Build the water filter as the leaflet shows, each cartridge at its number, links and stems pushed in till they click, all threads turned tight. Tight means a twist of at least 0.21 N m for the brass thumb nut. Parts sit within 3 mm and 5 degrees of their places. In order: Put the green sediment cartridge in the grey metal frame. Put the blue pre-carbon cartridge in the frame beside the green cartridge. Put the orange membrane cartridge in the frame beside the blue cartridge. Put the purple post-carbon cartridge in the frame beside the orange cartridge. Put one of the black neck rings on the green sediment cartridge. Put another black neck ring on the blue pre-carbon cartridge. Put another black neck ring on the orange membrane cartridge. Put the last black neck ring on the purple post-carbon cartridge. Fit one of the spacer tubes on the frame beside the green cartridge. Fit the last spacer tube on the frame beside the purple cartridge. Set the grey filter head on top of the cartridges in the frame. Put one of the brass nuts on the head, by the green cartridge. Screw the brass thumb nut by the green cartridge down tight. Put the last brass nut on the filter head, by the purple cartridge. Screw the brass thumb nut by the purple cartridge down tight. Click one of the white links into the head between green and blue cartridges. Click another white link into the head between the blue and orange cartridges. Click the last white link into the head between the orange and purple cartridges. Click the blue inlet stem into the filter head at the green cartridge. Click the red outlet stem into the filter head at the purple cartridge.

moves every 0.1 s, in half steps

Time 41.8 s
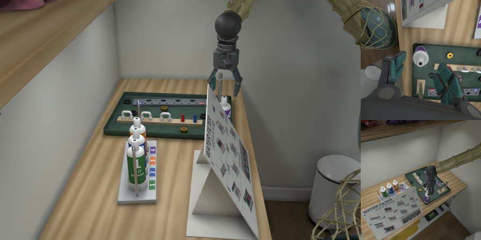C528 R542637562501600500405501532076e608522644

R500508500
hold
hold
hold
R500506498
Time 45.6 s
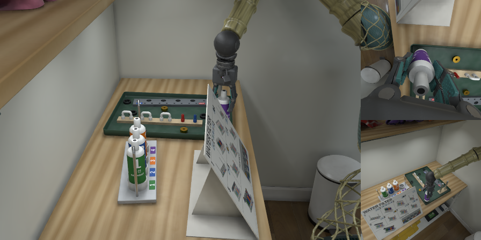C528 R542650563501600500405501532050e601527642

R489404494e537472509
R482404491e531472504
R475410489e522476496
R470418486
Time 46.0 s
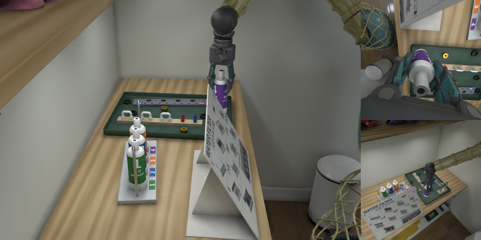C528 R539632561501600500405501532050e608521643

R462428483
R455438481
R448448478
R444454475e475498470
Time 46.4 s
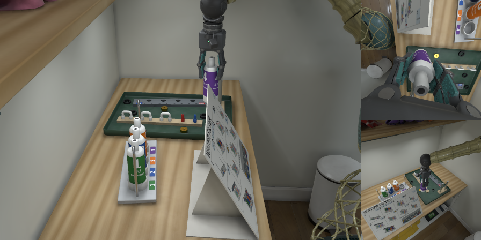C528 R529619557501600500405501532050e607518638

R435464473
R429474472
R420482468
R415490463e446516446
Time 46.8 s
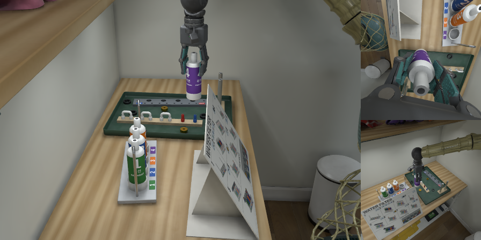C528 R512612550502600500405501532050e598519628

R406500460e439526441
R400508459e435532434
R400518459e435538432
R402524459e437542431
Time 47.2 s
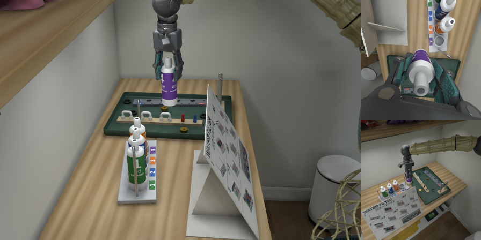C528 R493614543502600500405502532050e584526614

R411532463e441546435
R420540468e447548440
R431548471e453550451
R442554475
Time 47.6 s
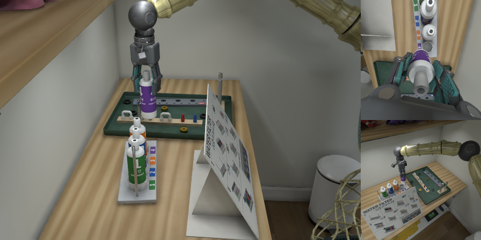C528 R475623536502600500405502532050e572537600

R455562481
R465568487
R476570493
R487566497
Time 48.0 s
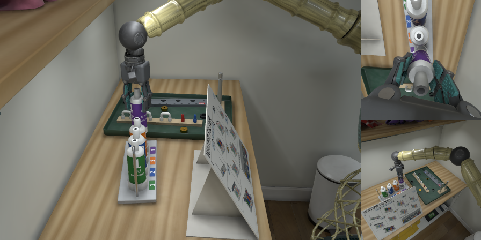C528 R467639532501600500405501532050e565546593

R496552499
R500532500e495518505
R502514500
R502506500
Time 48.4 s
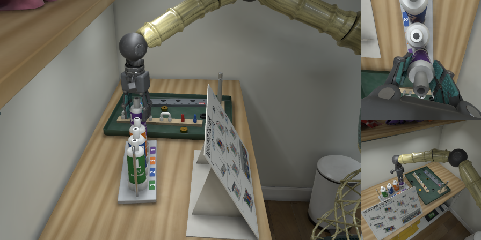C528 R466646532501600500405501532050e563551593

hold
hold
hold
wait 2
R502506500
